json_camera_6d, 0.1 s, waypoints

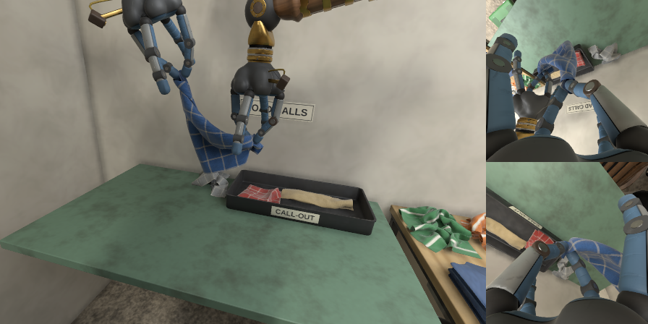R 27 -66 631, -6 93 36, -94 -18 30, 1, tips 0 -9 179, 118 0 176, 0 11 179, -119 0 176. L -150 -214 571, 31 79 53, -95 23 22, 0, tips 0 8 179, 116 0 177, 0 -11 179, -116 0 177. Base. Camera 485, 6 -93 -36
{"right": {"position": [0.027, -0.066, 0.631], "rotation": [-0.341, 0.321, -0.884, -0.938, -0.181, 0.296], "gripper": 0.001, "thumb": [0.000, -0.009, 0.179], "index": [0.118, 0.000, 0.176], "middle": [0.000, 0.011, 0.179], "ring": [-0.119, 0.000, 0.176]}, "left": {"position": [-0.150, -0.214, 0.571], "rotation": [-0.051, 0.574, -0.817, -0.949, 0.228, 0.219], "gripper": 0.000, "thumb": [0.000, 0.008, 0.179], "index": [0.116, 0.000, 0.177], "middle": [0.000, -0.011, 0.179], "ring": [-0.116, 0.000, 0.177]}, "base": [0.000, 0.000, 0.000]}

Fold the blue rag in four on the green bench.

{"right": {"position": [0.027, -0.066, 0.632], "rotation": [-0.352, 0.324, -0.878, -0.934, -0.178, 0.309], "gripper": 0.032, "thumb": [0.000, -0.027, 0.179], "index": [0.143, 0.000, 0.160], "middle": [0.000, 0.027, 0.179], "ring": [-0.144, 0.000, 0.159]}, "left": {"position": [-0.151, -0.215, 0.572], "rotation": [-0.051, 0.575, -0.817, -0.948, 0.228, 0.220], "gripper": 0.001, "thumb": [0.000, -0.003, 0.172], "index": [0.116, 0.000, 0.177], "middle": [0.000, 0.006, 0.169], "ring": [-0.115, 0.000, 0.177]}, "base": [0.000, -0.001, 0.000]}
